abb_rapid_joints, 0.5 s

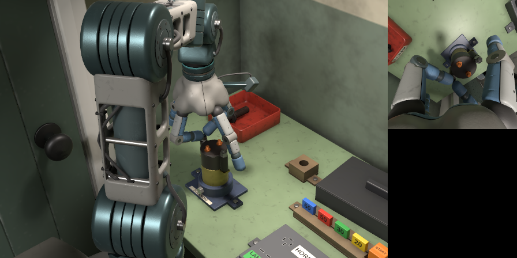R joints 11 -47 3 114 0 62 -146, 481 162 107, 0 0 -100, -100 -5 0, 4, tips 0 -11 127, 103 0 153, 0 12 128, -102 0 153. Torso joints 538. Camera -18 -542 767, 45 67 -59, 80 -60 -7
MoveAbsJ [10.6,-47.5,3.2,114.4,0.2,62.4,-146.3], vmax, fine, tool0;
g_MoveTo 3.8;
Set_thumb [0.0,-10.9,127.3];
Set_index [102.8,0.0,153.4];
Set_middle [0.0,11.9,127.5];
Set_ring [-102.3,0.0,153.0];
Set_torso [538.4];

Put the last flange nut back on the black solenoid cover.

MoveAbsJ [8.8,-45.1,2.5,115.3,0.2,62.2,-131.2], vmax, fine, tool0;
g_MoveTo 0.0;
Set_thumb [0.0,-8.6,125.5];
Set_index [102.1,0.0,153.3];
Set_middle [0.0,8.0,124.6];
Set_ring [-102.1,0.0,153.9];
